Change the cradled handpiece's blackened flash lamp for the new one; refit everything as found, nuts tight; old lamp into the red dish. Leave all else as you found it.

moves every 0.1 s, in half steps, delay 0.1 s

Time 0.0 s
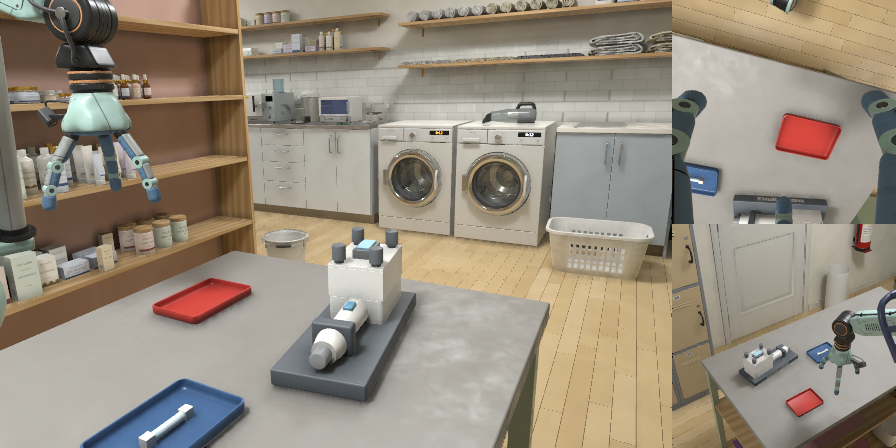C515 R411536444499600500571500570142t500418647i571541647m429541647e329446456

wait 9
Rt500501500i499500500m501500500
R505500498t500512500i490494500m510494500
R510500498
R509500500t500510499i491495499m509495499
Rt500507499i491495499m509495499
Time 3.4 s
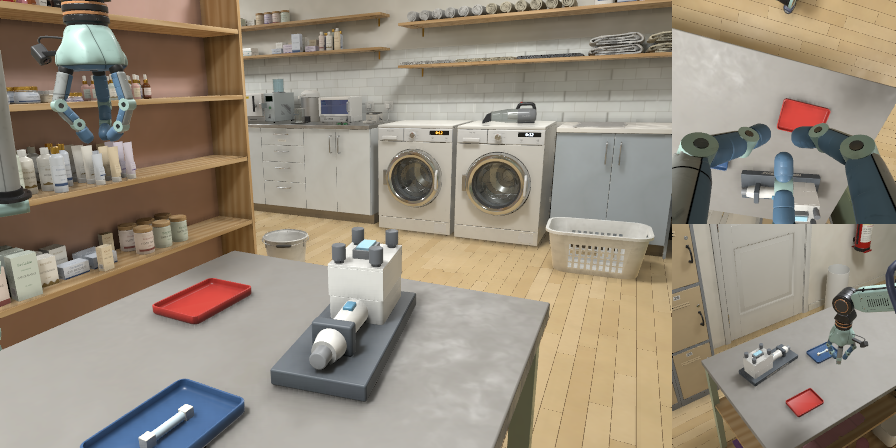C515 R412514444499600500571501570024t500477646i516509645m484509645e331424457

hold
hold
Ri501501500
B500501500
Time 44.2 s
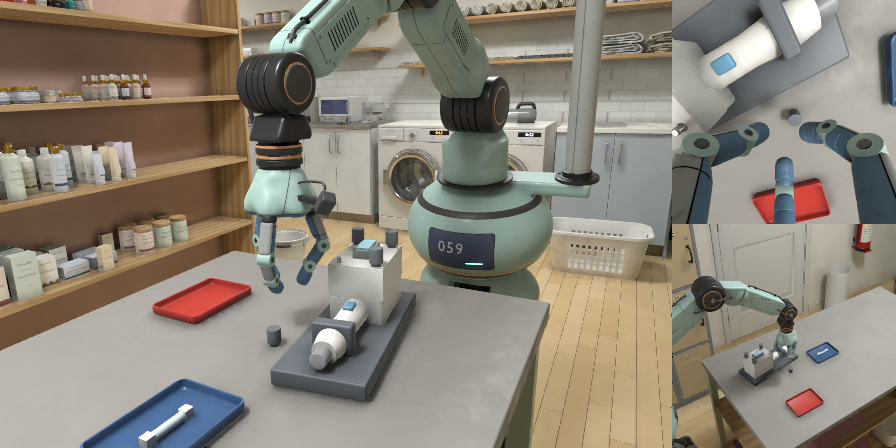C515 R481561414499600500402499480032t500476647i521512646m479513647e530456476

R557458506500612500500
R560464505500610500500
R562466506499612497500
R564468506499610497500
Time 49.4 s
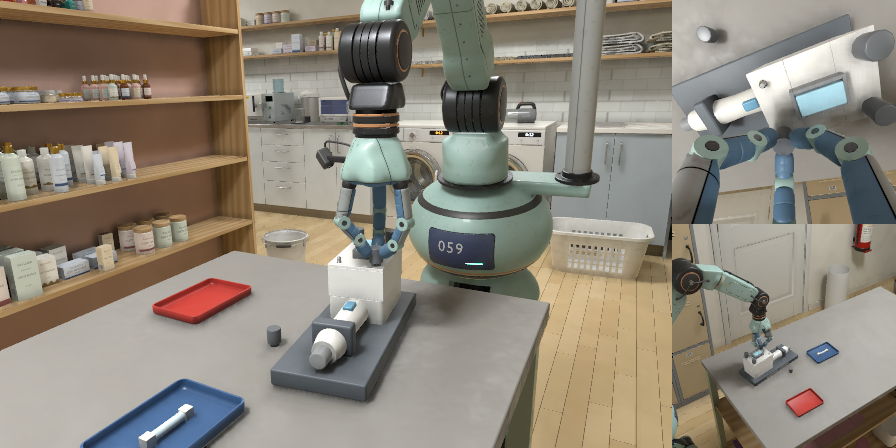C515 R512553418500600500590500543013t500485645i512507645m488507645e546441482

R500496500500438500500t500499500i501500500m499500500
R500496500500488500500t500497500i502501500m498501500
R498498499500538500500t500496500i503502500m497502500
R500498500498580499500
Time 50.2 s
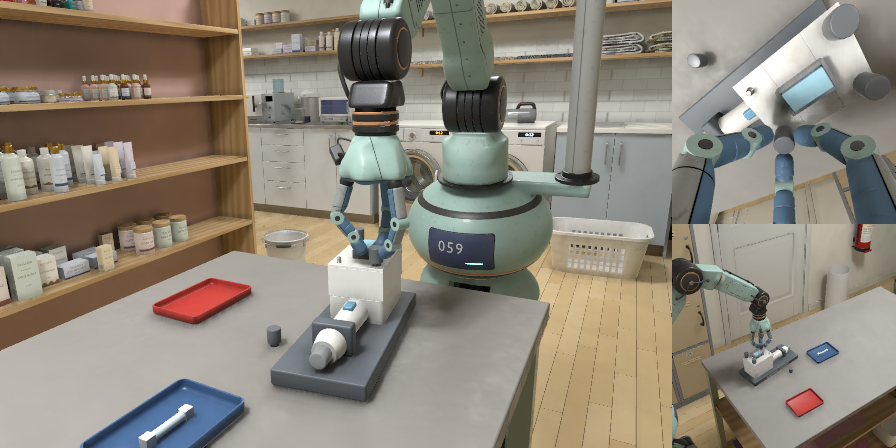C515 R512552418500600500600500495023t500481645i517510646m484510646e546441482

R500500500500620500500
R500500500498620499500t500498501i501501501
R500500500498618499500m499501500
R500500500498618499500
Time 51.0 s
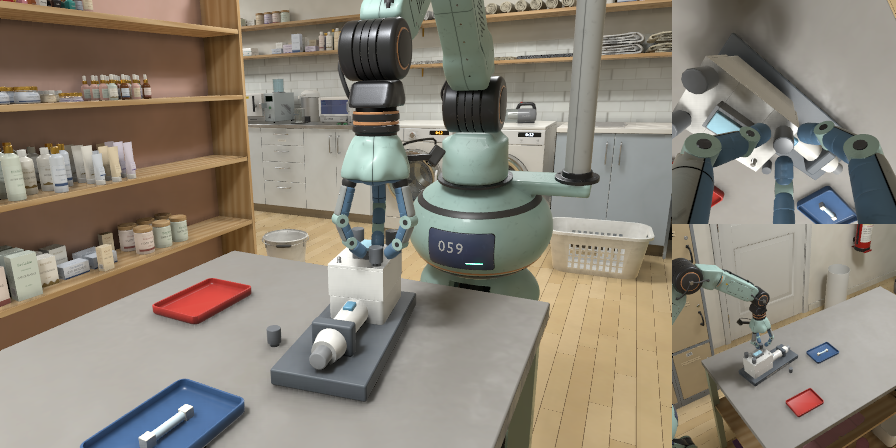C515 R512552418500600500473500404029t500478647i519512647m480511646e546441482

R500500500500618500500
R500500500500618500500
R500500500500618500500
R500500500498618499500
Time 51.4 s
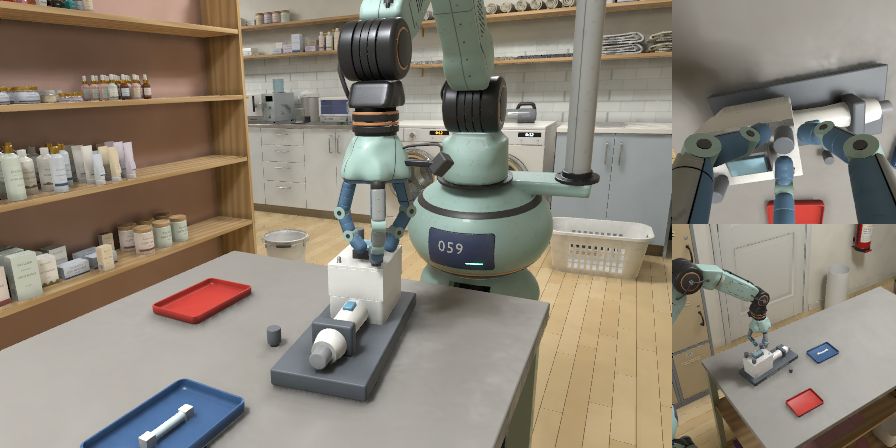C515 R512552418500600500408500461029t500478647i519512647m480511646e546441482

R500500500498618499500
R500500500500620500500
R500500500500618500500
R500500500500620500500
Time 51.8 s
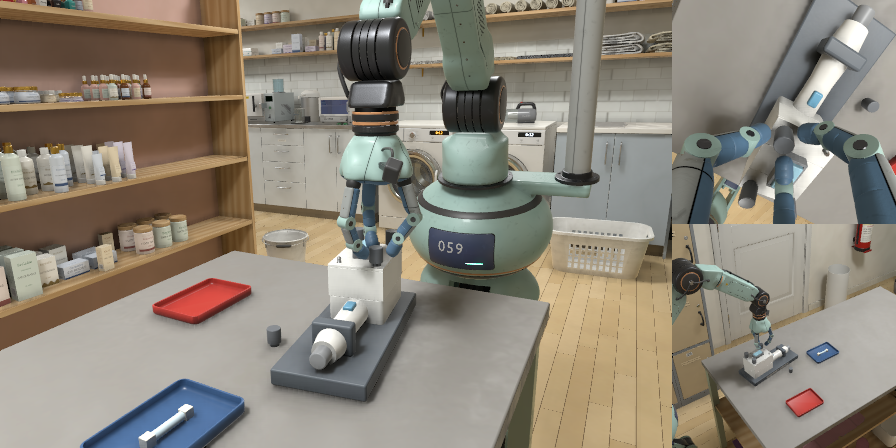C515 R512552418500600500412500547029t500478647i519512647m480511646e546441482

R500500500500618500500
R500500500498618499500
R500500500498614499500t500505500i495497500m503498501
R500502500500592500500
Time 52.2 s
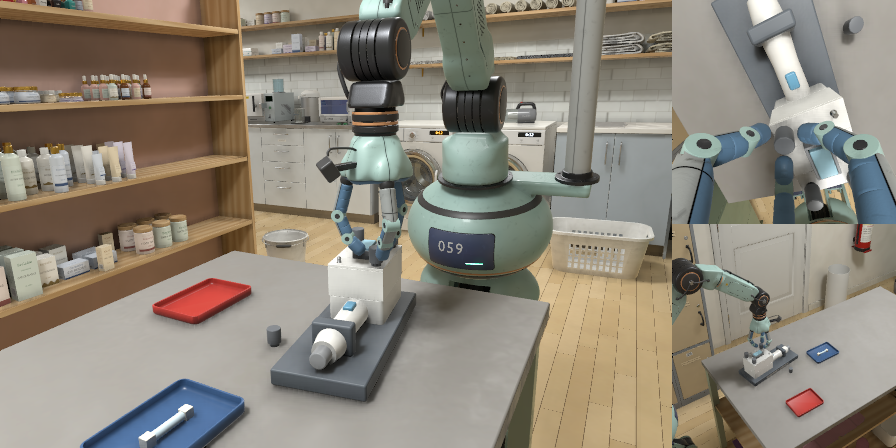C515 R512552418500600500482500598029t500478647i519511647m481511646e546441482

R500504500500564500500t500505500i495497500m504498500
R500502500500534500500t500502500i499499500
Rt500507497i491494495m510494495
Rt500514492i481489488m519489489
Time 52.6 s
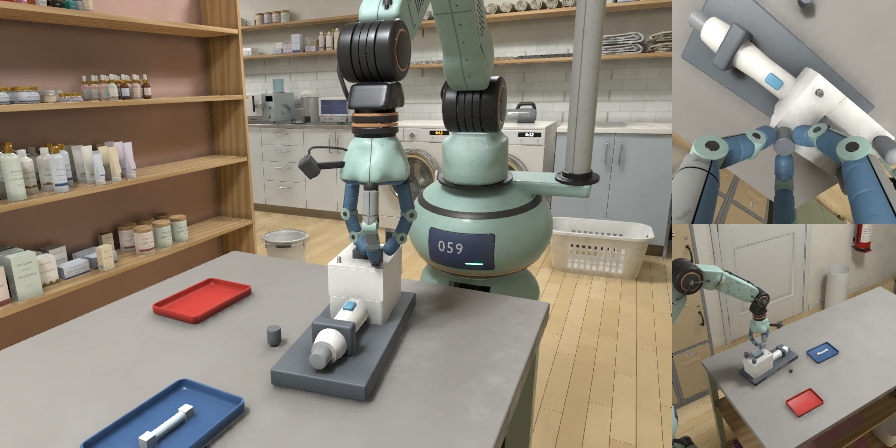C515 R512553418500600500522500597019t500483647i515509647m484509647e545441482

Rt500512494i484491491m515491492
R500500500500496500500t500513494i483490490m516491491
R500500500500478500500
R500500500500452500500t500512495i484491491m515492492
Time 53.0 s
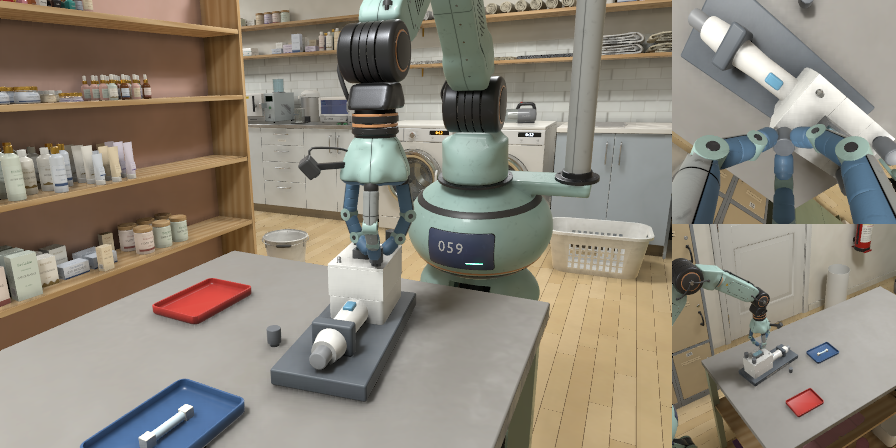C515 R512553418500600500519500598014t500485646i513507646m487507645e545441482

R500500500500420500500t500511495i485491492m514493493
R500500500500394500500t500510495i486491492m513493493
R500500500502384501500t500511495
R500500500501382503500t500512494i484490490m515492491
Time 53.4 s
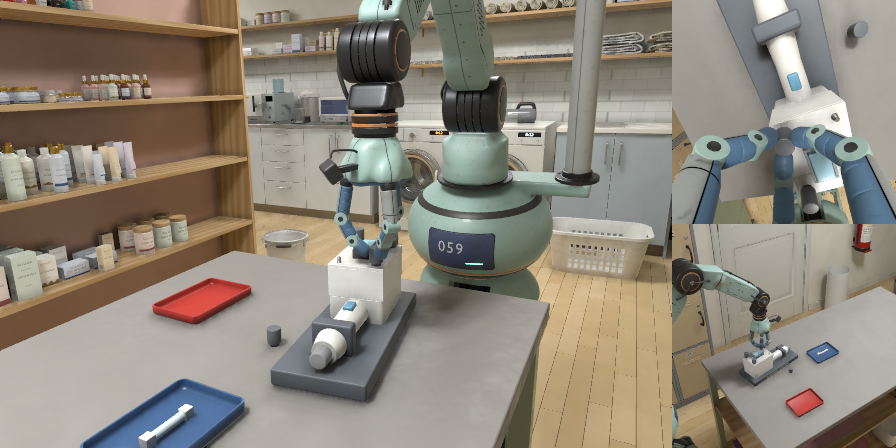C515 R512553418500600500466500594014t500485646i513508646m486508646e545441482

R500500500500380500500m516492491
R500500500500382500500
R500500500500382500500m515492491
R500500500500380500500i485490491
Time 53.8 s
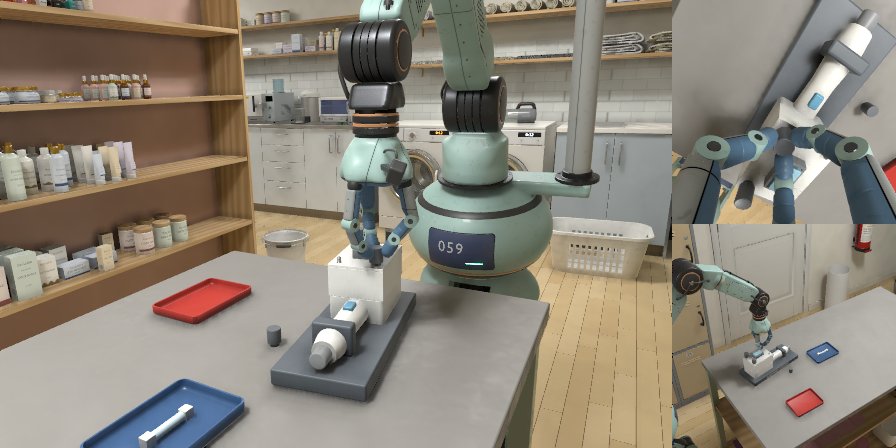C515 R512553418500600500402500522014t500485646i513508646m487508646e546441482

R500500500502380501500
R500500500502380501500
R500500500500380500500
R500500500500382500500
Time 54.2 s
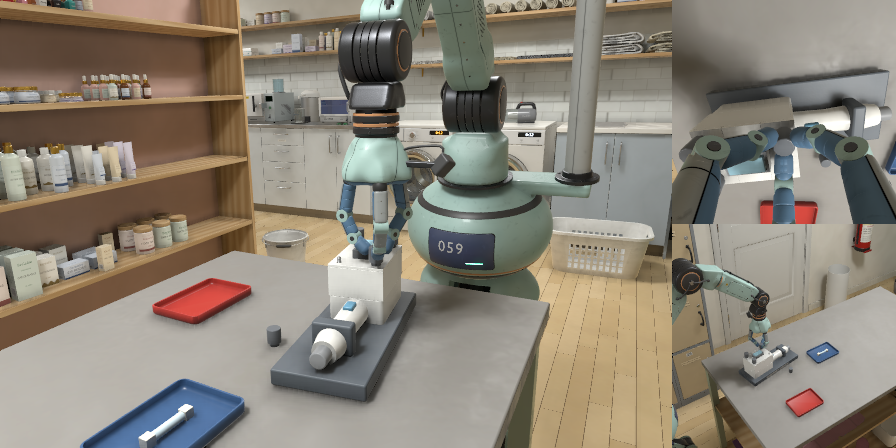C515 R512553418500600500416500446014t500485646i513507646m487507645e546441482

R500500500500382500500
R500500500502382501500
R500500500502380501500
R500500500500380500500
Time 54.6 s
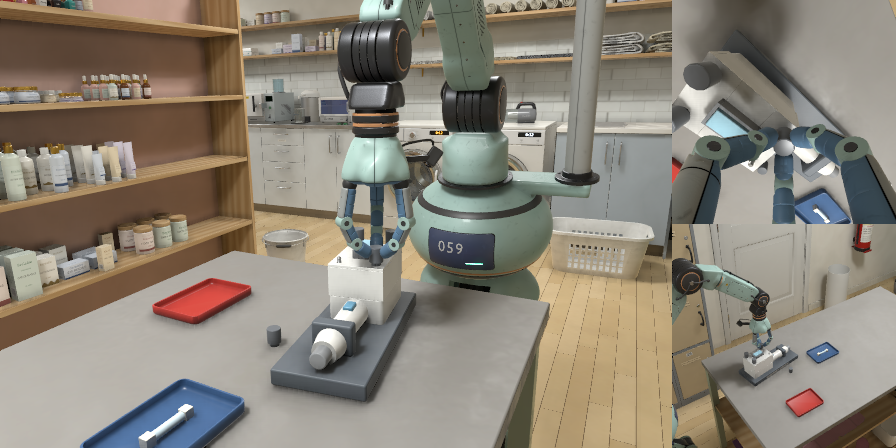C515 R512553418500600500501500400014t500485646i513507646m487507645e546441482

R500500500500382500500
R500500500500382500500
R501500498500382500500
R501500498499380502500m515493492
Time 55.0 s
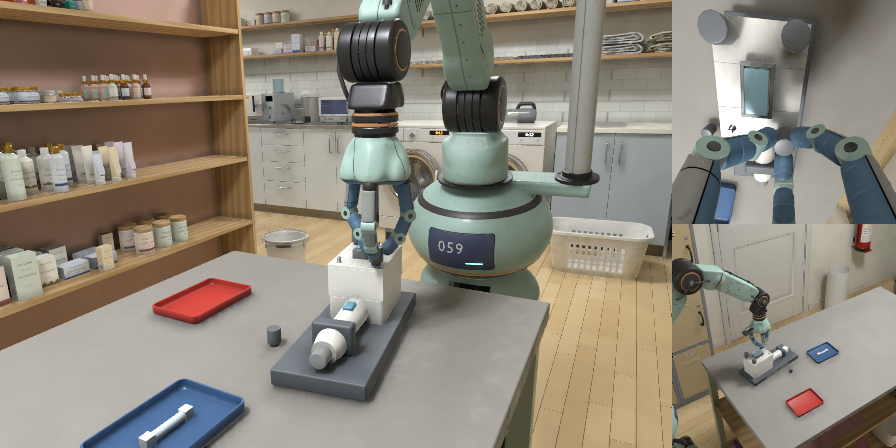C515 R512553418500600500579500438014t500485646i513507646m487507645e545441482

R500500500501382503500
R500500500502382501500
R500502500500382500500
R500500500500384500500t500509496i489493494m511495495
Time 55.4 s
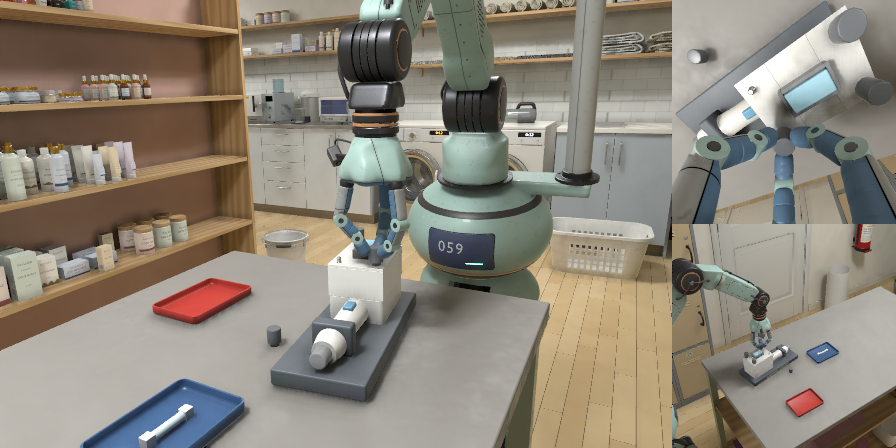C515 R512553418500600501599500511014t500485646i513507646m487508645e546441482

R500498500500408500500t500503499i496497498m504498498
R500498500500440500500t500499500i501500500m499500500
R500498500500488500500t500497500i503501500m497501500
R500498500500538500500t500495500i504502500m496502500
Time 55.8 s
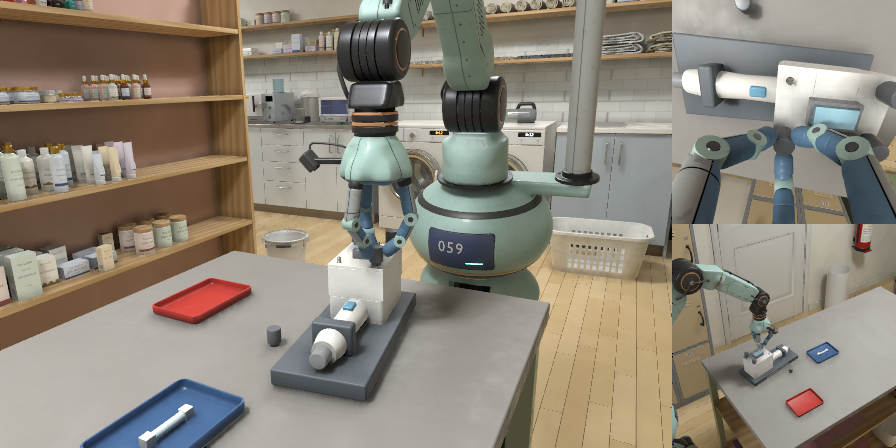C515 R512552418500600500569500572017t500484646i514508647m485508646e546441482

R500500500500580500500
R500500500500604500500t500497500i503502500
R500500500500616500500t500498500m499501500
R500500500500618500500i502501500m499501500
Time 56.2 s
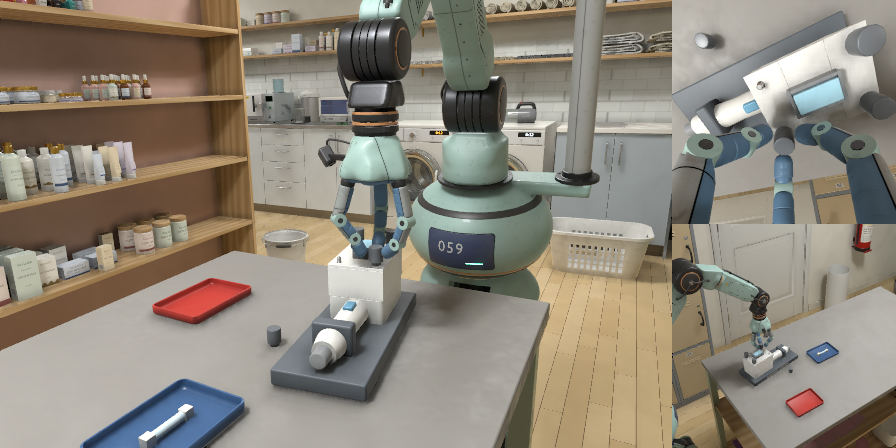C515 R512552418500600500599500517025t500479646i518510646m482510646e546441482

R500500500498618499500t500499500
R500500500498620499500t500499500
R500500500500618500500
R500500500500618500500
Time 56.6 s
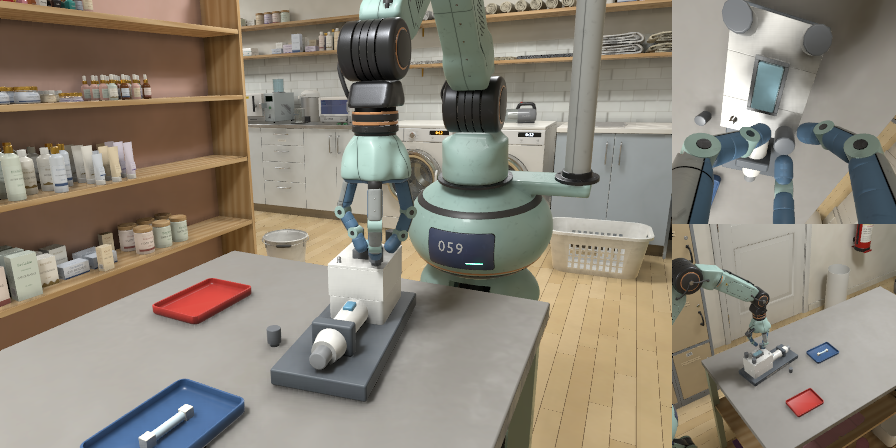C515 R512552418500600500575500434028t500478646i519511646m481511646e546441482

R500500500500618500500
R500500500498620499500
R500500500498618499500
R500500500498618499500
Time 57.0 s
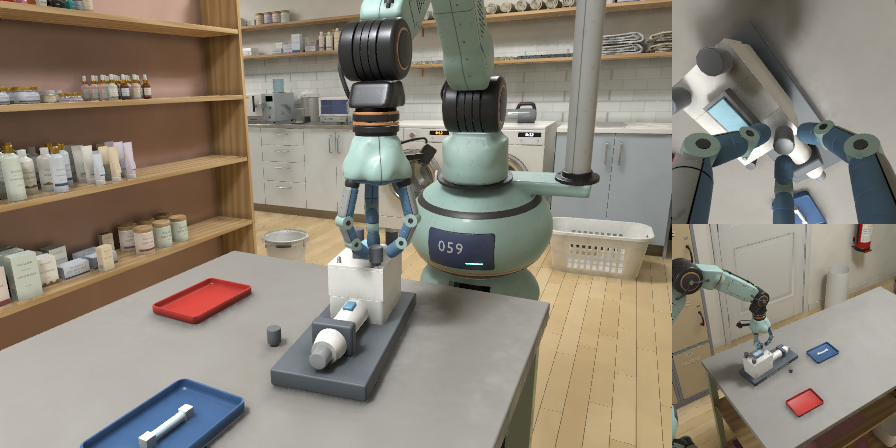C515 R512552418499600500506500400028t500478646i519511646m481511646e546441482

R500500500500618500500
R500500500501618498500
R500500500498618499500
R500500500498620499500
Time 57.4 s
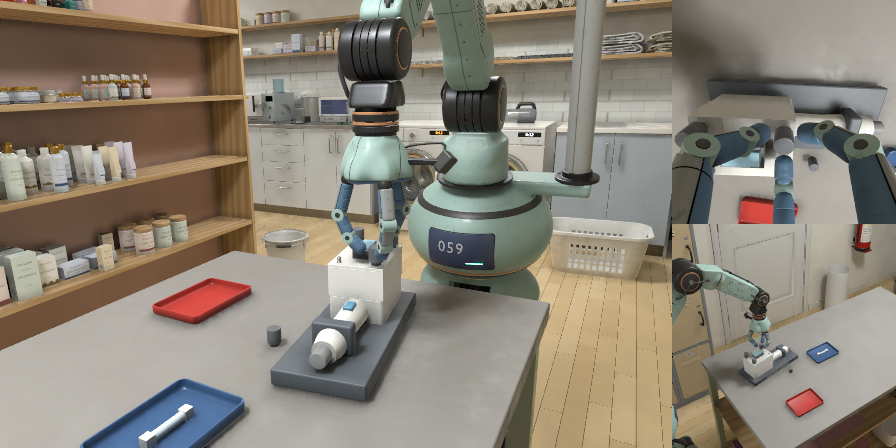C515 R512552418500600501426500432028t500478646i519511646m481511646e546441482

R500500500498618499500
R500500500500620500500
R500500500500618500500
R500500500500618500500
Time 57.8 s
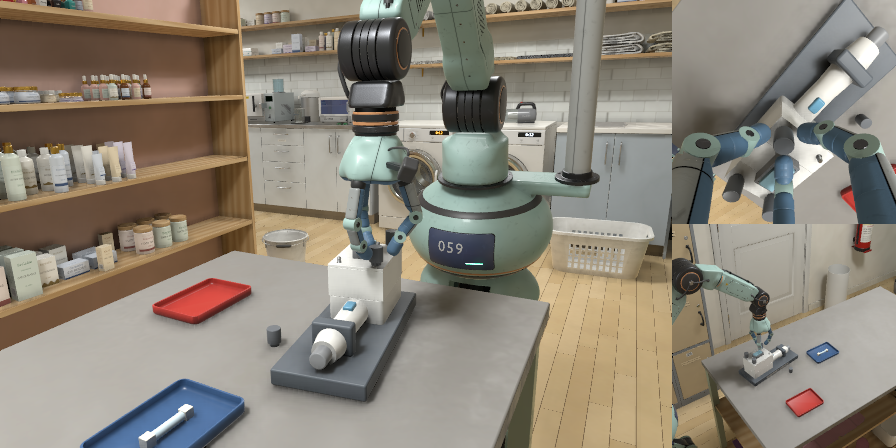C515 R512552418500600500401500516028t500478646i519511646m481511646e546441482

R500500500498618499500
R500500500498618499500
R500500500500618500500
R500500500500614500500t500504500i496498500m503498500
